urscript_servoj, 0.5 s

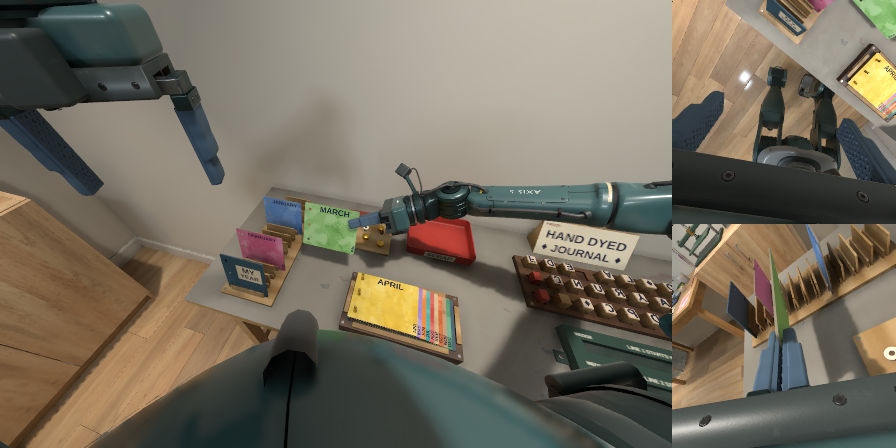R joints 84 60 -109 107 -20 25 -63, 460 -104 151, 21 89 -41, 81 -39 -43, 1. L joints 139 42 -100 114 -48 97 -109, 321 145 400, 0 0 -100, 0 -100 0, 110. Torso joints 400. Base. Head -8 47. Camera 109 -11 528, 68 -10 -73, -14 -99 0
servoj([1.4735, 1.0417, -1.9072, 1.8650, -0.3451, 0.4314, -1.1026]) # right
rq_move(252) # right
servoj([2.4279, 0.7294, -1.7463, 1.9840, -0.8290, 1.6924, -1.8963]) # left
rq_move(0) # left
set_torso([0.400])
set_base([0.000, 0.000, 0.0000])
set_head([-0.1404, 0.8126])

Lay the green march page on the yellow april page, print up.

servoj([1.4932, 1.1862, -1.9626, 1.9202, -0.2529, 0.6281, -0.8882]) # right
rq_move(255) # right
servoj([2.4274, 0.7295, -1.7469, 1.9850, -0.8299, 1.6917, -1.8958]) # left
set_base([0.000, 0.000, -0.0001])
